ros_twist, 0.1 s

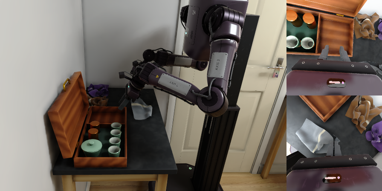R 376 -114 111, 34 14 -93, 75 -64 18, 2. L 451 85 111, 51 -13 -85, -2 -99 14, 36. Base. Camera 454 1040 600, -10 -90 -41, -99 8 6

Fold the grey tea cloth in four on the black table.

right_twist: {linear: {x: 0.000, y: 0.000, z: 0.000}, angular: {x: 0.00, y: 0.00, z: 0.00}}
right_gripper: {position: 0.000}
left_twist: {linear: {x: -0.021, y: -0.068, z: 0.008}, angular: {x: 0.22, y: 0.35, z: 0.39}}
left_gripper: {position: 0.036}
cmd_vel: {linear: {x: 0.000, y: 0.000}, angular: {z: 0.00}}
